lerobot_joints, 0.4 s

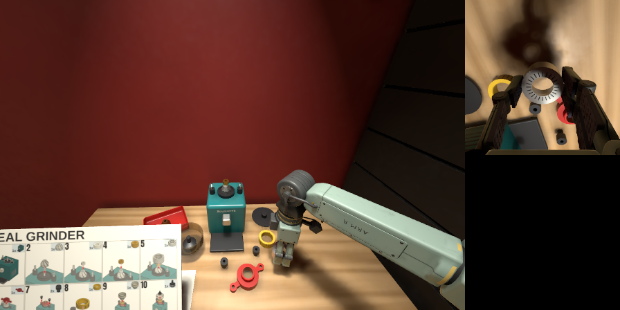R joints 67 102 -82 128 -76 89 145, 594 -9 72, 0 0 -100, -99 -12 0, 53. Torso joints 600. Base. Camera 242 30 577, 83 29 -47, 33 -94 0
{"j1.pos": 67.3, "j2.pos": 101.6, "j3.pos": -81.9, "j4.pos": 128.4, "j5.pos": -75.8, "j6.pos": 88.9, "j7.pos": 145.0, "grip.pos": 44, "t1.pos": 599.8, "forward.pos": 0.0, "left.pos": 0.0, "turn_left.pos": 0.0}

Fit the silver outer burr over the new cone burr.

{"j1.pos": 56.7, "j2.pos": 108.7, "j3.pos": -74.2, "j4.pos": 117.8, "j5.pos": -65.9, "j6.pos": 94.5, "j7.pos": 147.8, "grip.pos": 37, "t1.pos": 599.5, "forward.pos": 0.0, "left.pos": 0.0, "turn_left.pos": 0.0}
